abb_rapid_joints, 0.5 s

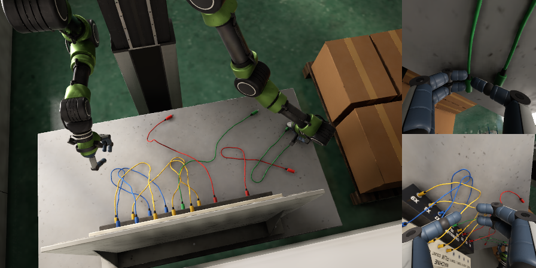R joints 3 -35 141 0 -63 -158, 321 -200 1064, 9 24 -97, -94 34 -1, 24, tips 0 -21 129, 12 20 131, -12 19 130. L joints 51 22 49 -20 -108 -9, 301 596 851, -14 18 -97, -79 -61 0, 5, tips 0 11 128, 12 -11 129, -12 -11 131. Torso joints 807. Base. Camera 737 67 2153, -37 7 -93, 19 98 0
T_ROB_R: MoveAbsJ [3.2,-35.5,141.4,0.1,-63.3,-158.0], vmax, fine, tool0;
T_ROB_R: g_MoveTo 23.9;
T_ROB_R: Set_thumb [0.0,-21.2,129.5];
T_ROB_R: Set_index [11.5,19.9,130.8];
T_ROB_R: Set_middle [-11.5,19.5,130.3];
T_ROB_L: MoveAbsJ [50.8,21.8,49.4,-19.6,-108.3,-8.6], vmax, fine, tool0;
T_ROB_L: g_MoveTo 5.2;
T_ROB_L: Set_thumb [0.0,11.2,127.8];
T_ROB_L: Set_index [11.5,-10.8,129.4];
T_ROB_L: Set_middle [-11.5,-11.4,131.0];
Set_torso [807.0];
Set_base [0.0,0.0,0.0];

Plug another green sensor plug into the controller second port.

T_ROB_R: g_MoveTo 24.2;
T_ROB_R: Set_thumb [0.0,-22.1,129.3];
T_ROB_R: Set_index [11.5,19.8,131.0];
T_ROB_R: Set_middle [-11.5,19.8,130.4];
T_ROB_L: MoveAbsJ [49.9,7.8,79.7,-23.3,-110.2,-17.8], vmax, fine, tool0;
T_ROB_L: g_MoveTo 0.0;
T_ROB_L: Set_thumb [0.0,-4.9,115.8];
T_ROB_L: Set_index [11.5,3.1,121.7];
T_ROB_L: Set_middle [-11.5,4.6,121.6];
Set_base [0.1,0.0,0.0];
